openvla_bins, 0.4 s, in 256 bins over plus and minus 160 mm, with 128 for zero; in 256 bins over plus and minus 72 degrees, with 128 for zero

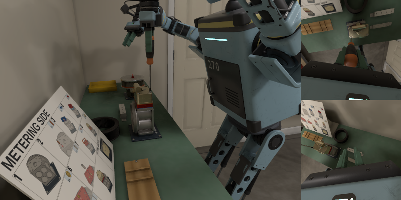R -121 -288 974, -44 88 -16, -70 -23 68, 20. L -2 -190 702, 1 94 35, 18 -34 92, 29. Base. Camera 1276, -3 -94 -35

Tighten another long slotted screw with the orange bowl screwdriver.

128 128 128 128 128 128 45 127 128 128 129 203 156 26 128 128 128
